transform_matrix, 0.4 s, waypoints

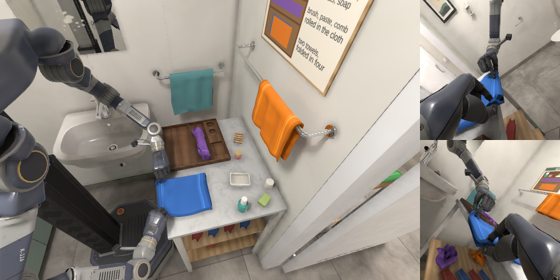R 297 -145 8, 29 64 -71, 31 64 70, 0, tips 16 36 125, 18 52 126, 7 44 65, -10 40 58, -21 39 53. L 308 3 29, 0 -37 -93, -2 93 -37, 0, tips 17 -38 124, 16 -56 125, 7 -45 63, -10 -43 56, -22 -42 51. Base. Camera 429 -530 850, 15 66 -74, 97 -23 -1
right matrix: -0.905 0.307 0.294 0.297 0.425 0.645 0.635 -0.145 0.005 0.700 -0.714 0.008; gripper: 0.000; thumb: 0.016 0.036 0.125; index: 0.018 0.052 0.126; middle: 0.007 0.044 0.065; ring: -0.010 0.040 0.058; little: -0.021 0.039 0.053
left matrix: -1.000 -0.018 0.004 0.308 -0.018 0.928 -0.372 0.003 0.003 -0.372 -0.928 0.029; gripper: 0.000; thumb: 0.017 -0.038 0.124; index: 0.016 -0.056 0.125; middle: 0.007 -0.045 0.063; ring: -0.010 -0.043 0.056; little: -0.022 -0.042 0.051
base: 0.000 0.000 0.000

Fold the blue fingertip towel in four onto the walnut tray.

right matrix: -0.885 0.374 0.278 0.304 0.465 0.664 0.586 -0.145 0.034 0.648 -0.761 0.036; thumb: 0.016 0.052 0.120; index: 0.019 0.037 0.121; middle: 0.007 0.044 0.063; ring: -0.010 0.041 0.057; little: -0.021 0.040 0.051
left matrix: -0.994 -0.113 0.009 0.313 -0.109 0.930 -0.351 0.004 0.032 -0.350 -0.936 0.050; thumb: 0.016 -0.048 0.121; index: 0.018 -0.045 0.121; middle: 0.006 -0.045 0.063
